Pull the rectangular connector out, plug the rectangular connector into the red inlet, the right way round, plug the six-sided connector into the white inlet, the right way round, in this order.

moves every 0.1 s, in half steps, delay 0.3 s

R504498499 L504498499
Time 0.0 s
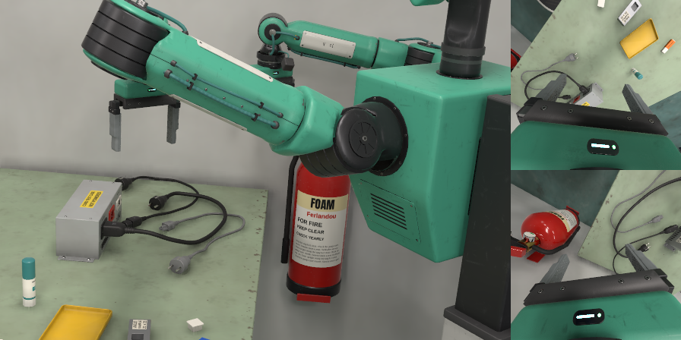C518 R513632762500600500418500442110e605591753 L451619645500600499419500441110e455548554

hold
L499498496500498500500
L492496492500494502500
L484496485502490501500
L479498481504488501500e502510483
L473500476504484501500e503512481
L468500471504480501500e504516476
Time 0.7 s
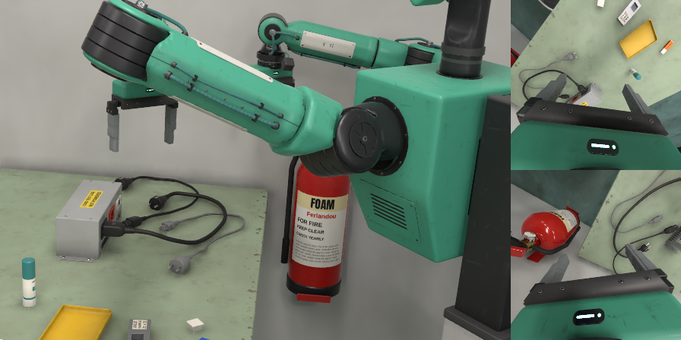C518 R513632762500600500418500442110e605591753 L449619644500600500421500438110e455550552

L465502466504476501500e505524470
L462506462504474499500e504528466
L459512461506472499500e504534466
L457516459506472499500e503540464
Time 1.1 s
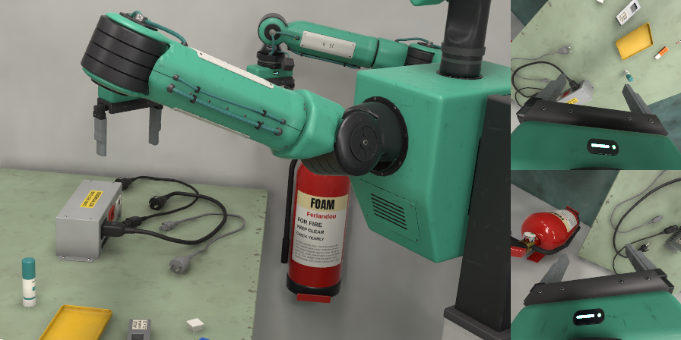C518 R513632762500600500418500442110e605591753 L442620638500600503431502428110e456554544

L459522459505470497500e502546467
L464528462505470495500e501552469
L467536465507470494500e500560473
L470544470506470492500e499564478
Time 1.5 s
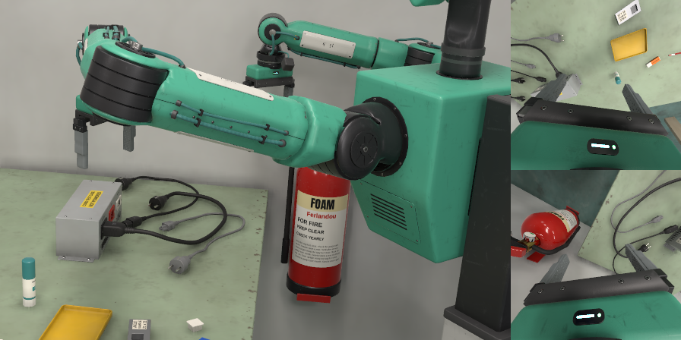C518 R513632762500600500418500442110e605591753 L433623630501600507447507415110e457564536

L474550478506470490500e496568484
L481556488504472491500e492574494
L487560499502474491500e487582505
L494564510501478489500e484592512
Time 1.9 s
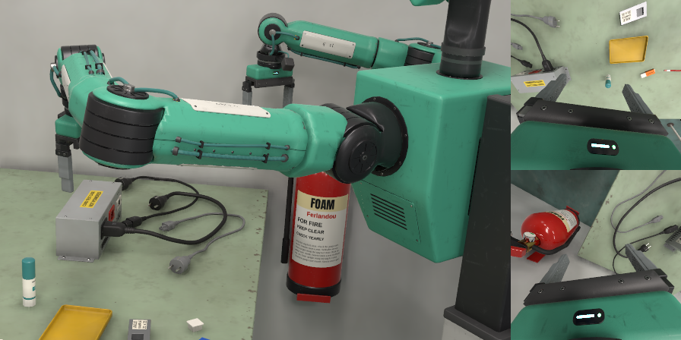C518 R513632762500600500418500442110e605591753 L426633625505599513467514406110e457578530

L500564523501480489500e481594523
L505560536501482489500e482590533
L509556553500486492500e477586549
L514554563498488492500e474576562
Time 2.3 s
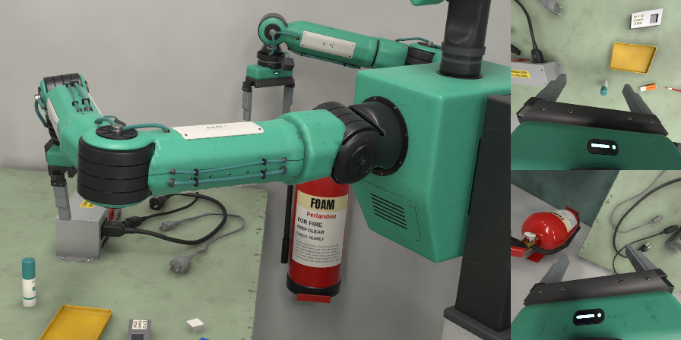C518 R513632762500600500418500442110e605591753 L423646627510598515485517403110e455593532

L518546572497492495500e474566570
L521538577495494497500e474552577
L522530581496496499500e475540581
L523520583494496501500e476530584
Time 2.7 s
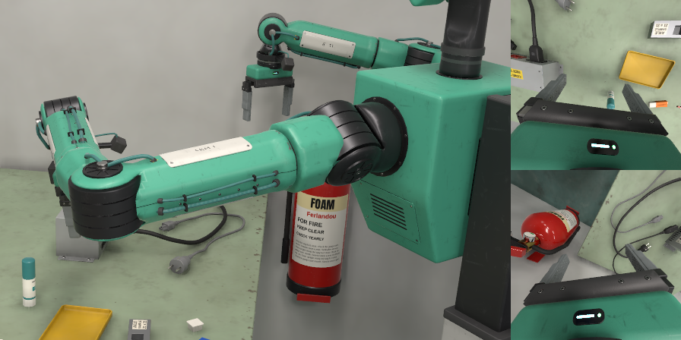C518 R513632762500600500418500442110e605591753 L425658639514598515495516401110e450608543

L524514581493498504500e478520586
L524506581494500508500e480510585
L523500577494500510500e482502585
L520492573495500512500e484494584
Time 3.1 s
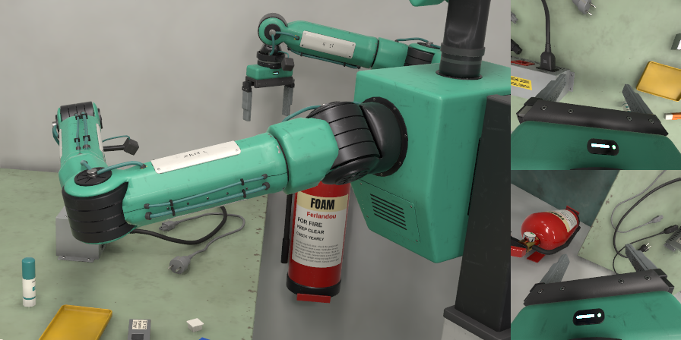C518 R513632762500600500418500442110e605591753 L430663657514598511497511401110e445614560

L519488569495500512500e487490581
L518484564495502512500e490484575
L514484556495502514500e493482570
L510482549495500514500e495480563
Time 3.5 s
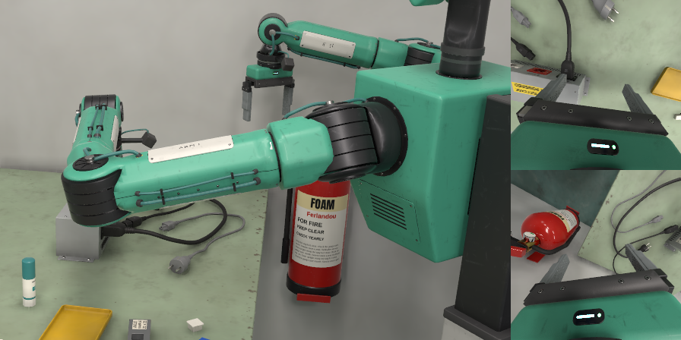C518 R513632762500600500418500442110e605591753 L433663673506600506496507400110e442613576

L511480543495500514500e497482554
L509480535497500513500e498480548
L507482529497500511500e499482537
L506484523498500509500e500484533
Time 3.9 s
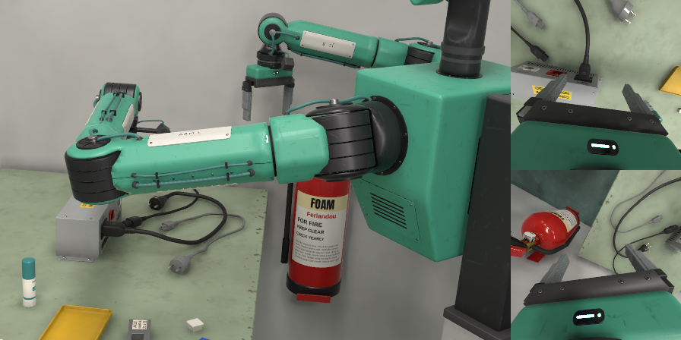C518 R513632762500600500418500442110e605591753 L435660683497600502495502400110e440609589

L504488517500500506500e500488527
L504492509499500504500
L503494503
hold
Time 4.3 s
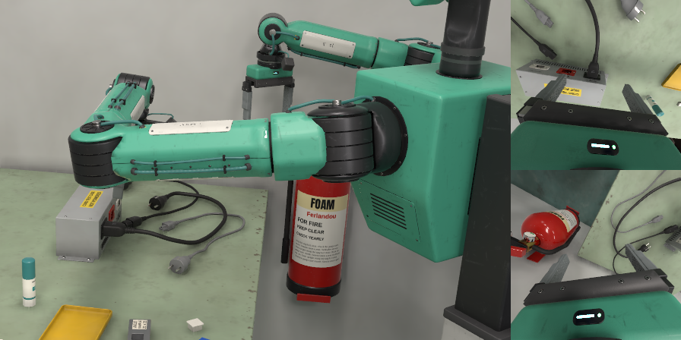C518 R513632762500600500418500442110e605591753 L436657689491600501495500400110e440605595

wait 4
L506496499
hold
L506496499
hold
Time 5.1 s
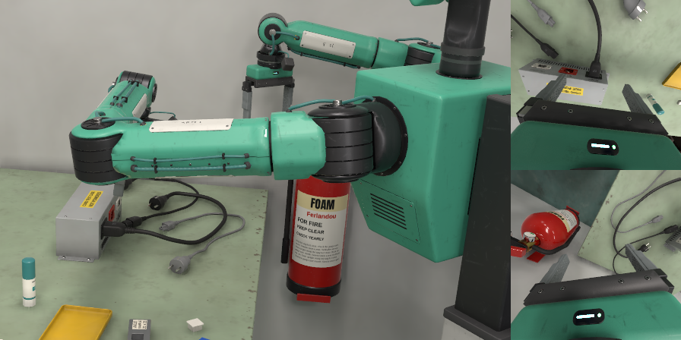C518 R513632762500600500418500442110e605591753 L436657689490599500495500400110e440605595

hold
L496514499500500502488
L490534500500500502464
L482558500
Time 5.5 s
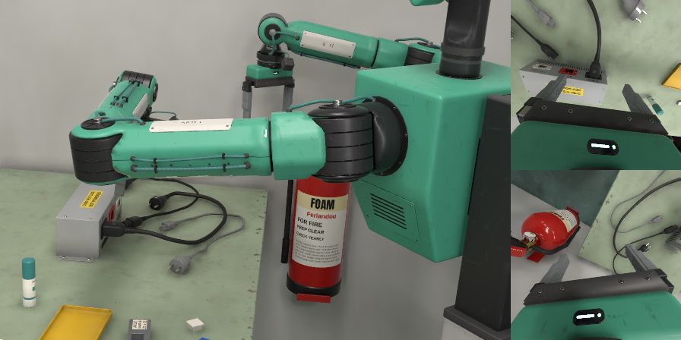C518 R513632762500600500418500442110e605591753 L436656689490599500495500400110e440605595

L478572501500500502466
L475582500
L478580501500500502497e507530513
L486568501e506522515
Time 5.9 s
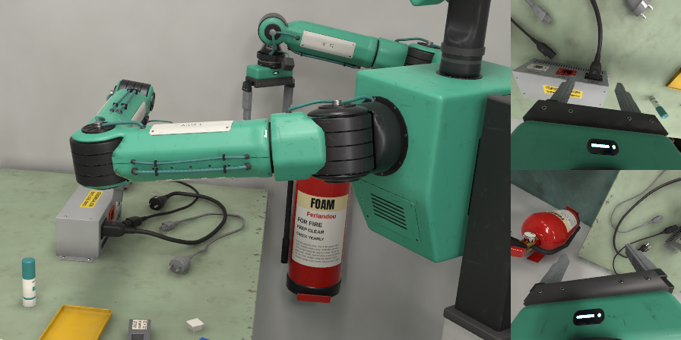C518 R513632762500600500418500442110e605591753 L433665689489599500495500400064e441609595

L496554501
L502534500
L504520499
L501508498
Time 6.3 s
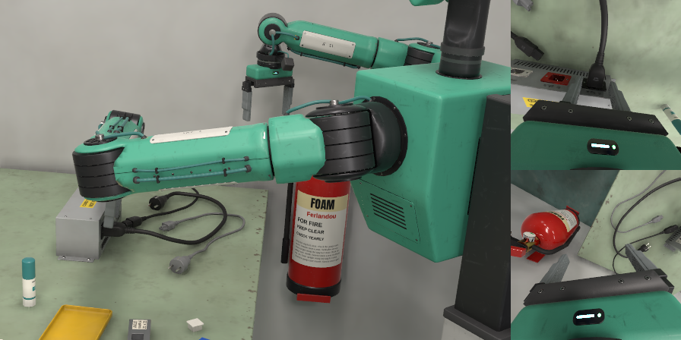C518 R513632762500600500418500442110e605591753 L429681690489599500495500400052e442614597

hold
hold
L504496501500500500460
L504496501500500500460
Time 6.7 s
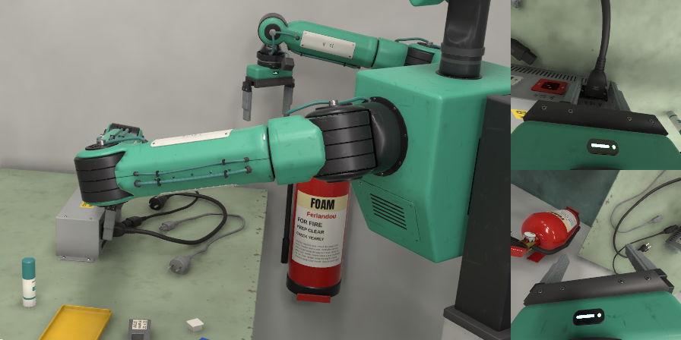C518 R513632762500600500418500442110e605591753 L429686689488599500495500400052e442616597

L504496499500500500461
hold
hold
hold
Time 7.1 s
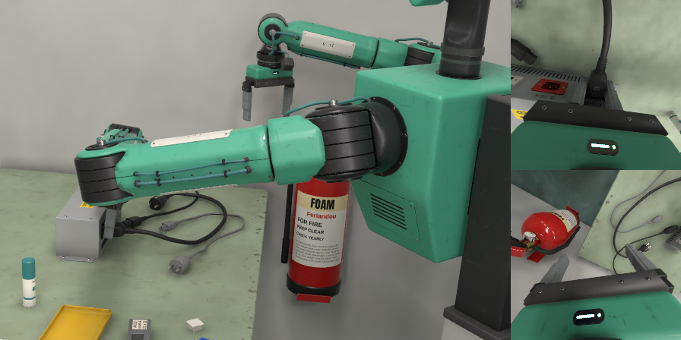C518 R513632762500600500418500442110e605591753 L429686690488599500495500400033e442616597

L508496498
L512496499
L518496500
L522496499
L523496502500496500500
L524496504
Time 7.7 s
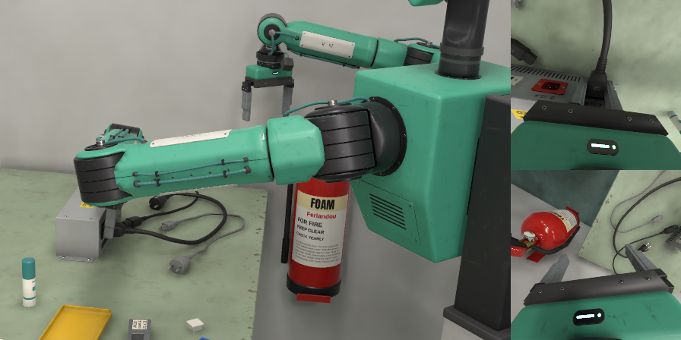C518 R513632762501600500419501442110e605591753 L429686690488599501495500400032e442616597

R508496498 L524496496500502498500
L522496490500510498500
L524496496500504498500
L524496504499494496500
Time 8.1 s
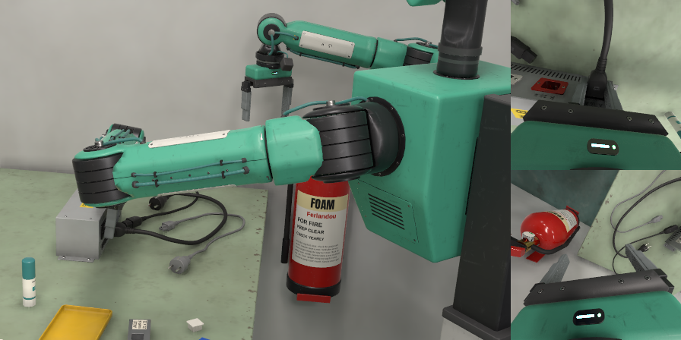C518 R513632762500600500419500442110e605591753 L429686690487599501496500400032e442616597

L525496500501498496500
R506498499 L525496492501508498500
L524496498500504498500
L524496504499494496500
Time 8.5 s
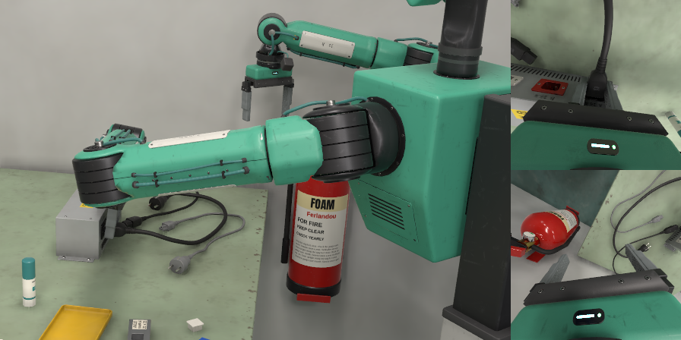C518 R513632762500600500418500442110e605591753 L429686690487599500497500400032e442616597

L525496500501498496500
L525496492499508496500
L524496496499502496500
L524496504499492496500
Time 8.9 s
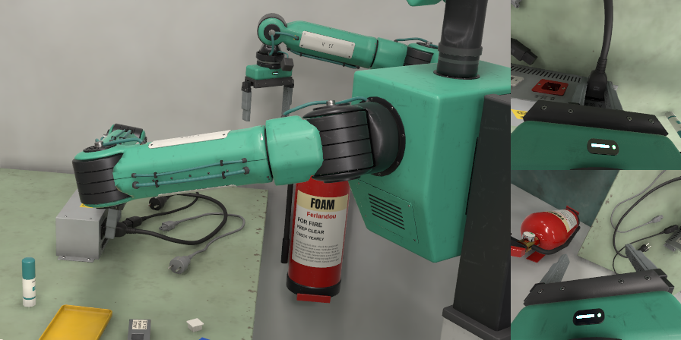C518 R513632762500600500419500442110e605591753 L430686690487599501496500400032e442616597

L525496500500500498500
R506496499 L522496490501510498500
L520496489500510498500
hold
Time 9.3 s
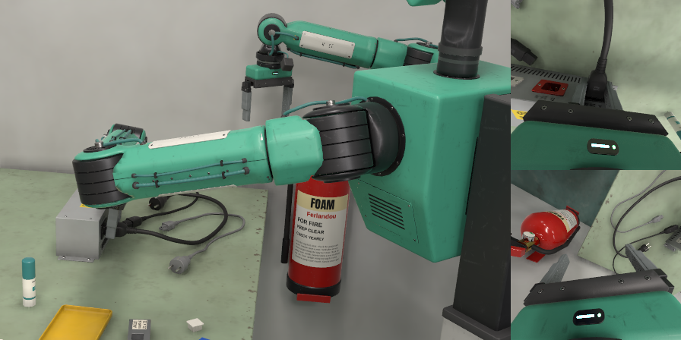C518 R513632762500600500419500442110e605591753 L430686690487599500496500400032e442616597

L511496493500500498500
hold
R503498497 L511496493
L518496498500496498500
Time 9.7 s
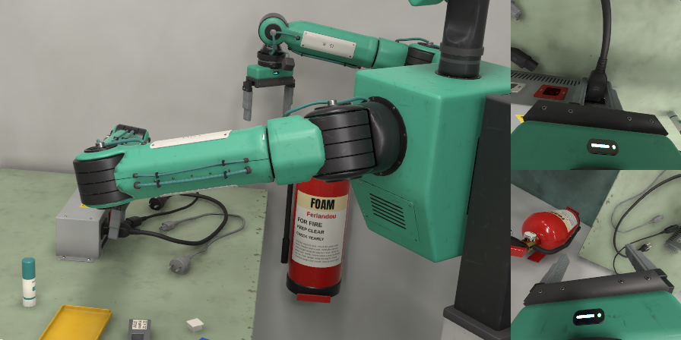C518 R513632762500600500418500442110e605591753 L432686689487599502491500400032e442616595

L528496503500492498500
L535498516e504504526
L534498531e506502542
R502500501 L528498555
